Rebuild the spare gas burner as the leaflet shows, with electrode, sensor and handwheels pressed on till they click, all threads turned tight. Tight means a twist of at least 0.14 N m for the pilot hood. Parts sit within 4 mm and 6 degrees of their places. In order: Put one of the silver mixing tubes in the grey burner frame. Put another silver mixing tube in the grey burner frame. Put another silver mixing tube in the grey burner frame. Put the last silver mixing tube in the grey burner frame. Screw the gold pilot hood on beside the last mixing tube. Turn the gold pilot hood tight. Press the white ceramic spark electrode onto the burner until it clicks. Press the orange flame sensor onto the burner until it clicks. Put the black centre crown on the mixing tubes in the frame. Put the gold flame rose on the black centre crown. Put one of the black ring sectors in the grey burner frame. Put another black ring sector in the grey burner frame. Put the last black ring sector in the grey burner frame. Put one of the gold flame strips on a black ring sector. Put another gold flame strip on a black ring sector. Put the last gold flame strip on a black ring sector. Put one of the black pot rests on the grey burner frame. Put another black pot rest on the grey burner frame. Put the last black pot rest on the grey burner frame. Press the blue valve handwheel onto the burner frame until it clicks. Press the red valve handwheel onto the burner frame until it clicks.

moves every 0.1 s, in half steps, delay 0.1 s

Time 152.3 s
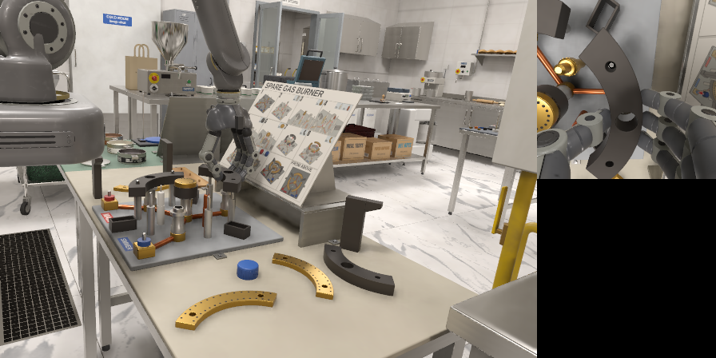C515 R479568513505600503584494554031t500472675i530523678m500527678r470523678e440418466

R499504497
R500504500
R500504500
R500506500
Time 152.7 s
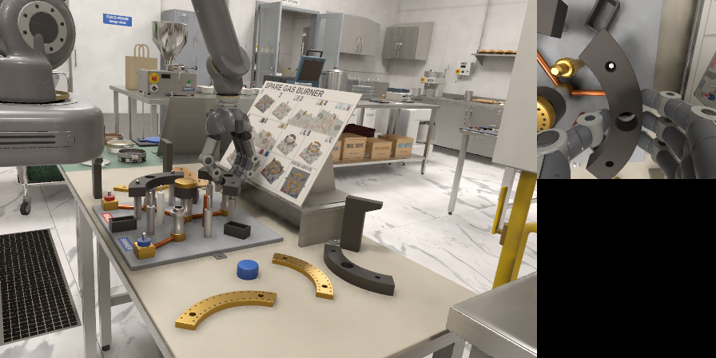C515 R479570513505600503584494554031t500472675i530523678m500527678r470523678e441419467

R499506497
R498504499
R498504499
R500504500
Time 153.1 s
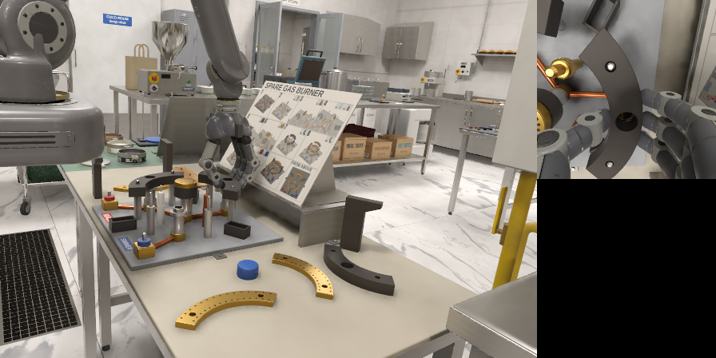C515 R478573513505600503584494554031t500472675i530523678m500527678r470523678e442421469

R500506500
R500502500
R498500499
hold
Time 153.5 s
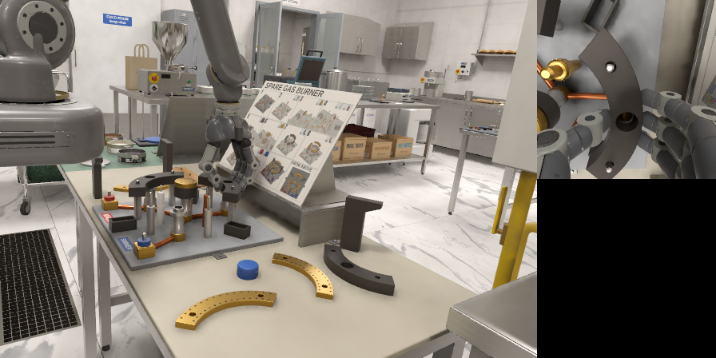C515 R479574513505600503584494554031t500472675i530524678m500527678r470523678e443421469

hold
R498506499t500516495i500492498m500490497r500492498
Rt500499500i500499500m500499500r500499500
Rt500498500i500501500m500501500r500501500
Rt500497500i500502500m500502500r500502500
